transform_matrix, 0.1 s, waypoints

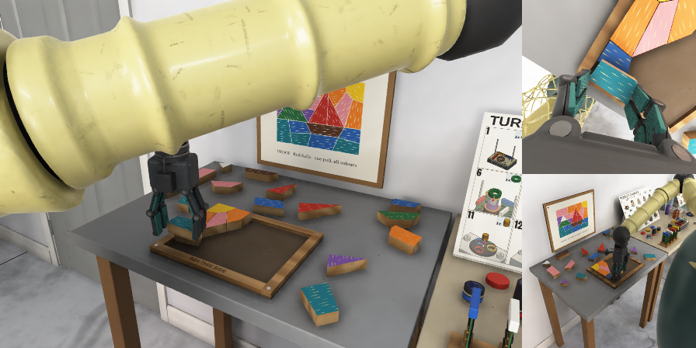R 514 -123 69, 1 0 -100, 30 -95 0, 68. Base. Camera 0 -597 455, 81 45 -38, 48 -87 -1
matrix: 0.954 0.299 0.005 0.514 0.299 -0.954 0.005 -0.123 0.006 -0.003 -1.000 0.069; gripper: 0.068
base: 0.000 0.000 0.000

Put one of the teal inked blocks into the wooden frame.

matrix: 0.948 0.317 -0.001 0.506 0.317 -0.948 0.008 -0.118 0.001 -0.008 -1.000 0.065; gripper: 0.063
base: 0.001 0.000 -0.001
